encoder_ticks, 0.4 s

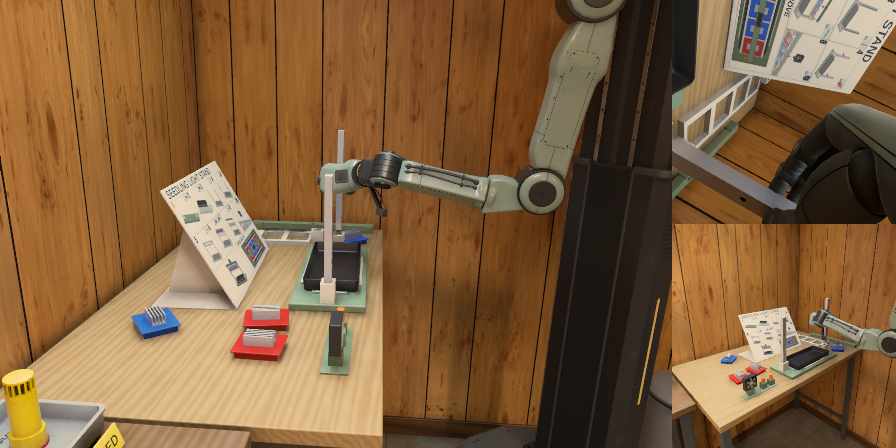R joints 34 3 99 -62 -52 -20, 413 -470 203, -46 -85 -26, 88 -47 -5, 11, tips 20 40 148, 27 71 150, 5 70 149, -16 68 145. Torso joints 769. Base. Camera 1021 808 489, -41 -87 -27, -91 42 1
2437,2077,3173,1341,1453,1823,11,20,40,148,27,71,150,5,70,149,-16,68,145,769,0,0,2048

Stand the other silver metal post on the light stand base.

2437,2076,3166,1333,1457,1833,0,20,53,144,27,62,147,5,66,148,-16,67,145,769,0,0,2048
